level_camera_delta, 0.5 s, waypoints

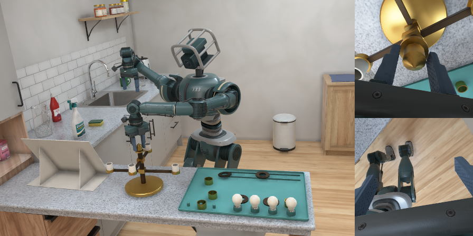R -311 483 2051, 0 100 0, -69 0 72, 110. L -250 691 1666, -1 100 1, 80 0 60, 39. Base. Camera 920, -3 32 95, 100 9 0

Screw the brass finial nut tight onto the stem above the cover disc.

R500500500 L499500500501366498500 B500500500
